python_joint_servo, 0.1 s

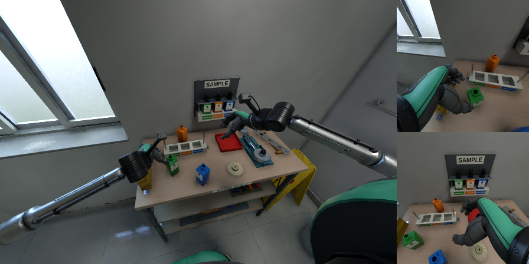R joints 1 72 -2 130 49 -55 82, 468 -247 254, 25 52 -82, 91 -43 0, 61, tips 15 8 124, 24 85 125, 6 85 125, -10 41 66, -22 39 60. L joints 51 38 -72 117 13 -75 115, 485 18 155, 25 -48 -84, -89 -46 -1, 64, tips 15 -7 125, 21 -86 125, 4 -86 126, -13 -87 121, -27 -86 109. Torso joints 334. Base. Camera 102 -24 600, 72 -22 -65, -28 -96 1
right.servo_j([0.010, 1.250, -0.033, 2.273, 0.851, -0.963, 1.436])
right.gripper.move(0.061)
right.move_thumb(0.015, 0.008, 0.124)
right.move_index(0.024, 0.085, 0.125)
right.move_middle(0.006, 0.085, 0.125)
right.move_ring(-0.010, 0.041, 0.066)
right.move_little(-0.022, 0.039, 0.060)
left.servo_j([0.885, 0.662, -1.265, 2.037, 0.226, -1.301, 1.999])
left.gripper.move(0.064)
left.move_thumb(0.015, -0.007, 0.125)
left.move_index(0.021, -0.086, 0.125)
left.move_middle(0.004, -0.086, 0.126)
left.move_ring(-0.013, -0.087, 0.121)
left.move_little(-0.027, -0.086, 0.109)
torso.move(0.334)
base.move(0.000, 0.000, 0.000)

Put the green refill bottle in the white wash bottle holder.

right.servo_j([0.009, 1.250, -0.032, 2.273, 0.852, -0.963, 1.436])
right.move_middle(0.006, 0.084, 0.125)
right.move_little(-0.021, 0.039, 0.060)
left.servo_j([0.863, 0.610, -1.282, 1.956, 0.187, -1.253, 2.005])
left.move_middle(0.004, -0.086, 0.125)
left.move_ring(-0.012, -0.087, 0.121)
